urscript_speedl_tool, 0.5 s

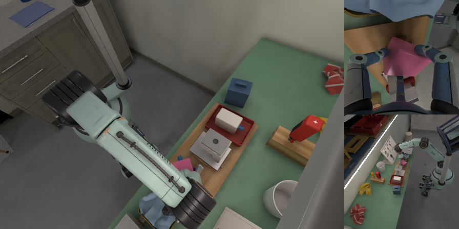R -28 638 88, -9 94 33, -23 -34 91, 68, tips 0 -40 146, 40 16 146, -40 18 146. Base. Camera 722, -11 87 48, 99 12 0

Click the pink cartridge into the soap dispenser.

speedl(in_tool([-0.001, 0.044, -0.092, -0.21, -0.21, 1.11]), a=5)
rq_move(159)
set_thumb([0.000, 0.000, 0.000])
set_index([-0.001, 0.003, 0.001])
set_middle([0.000, 0.000, 0.000])
set_base([0.000, 0.000, 0.000])
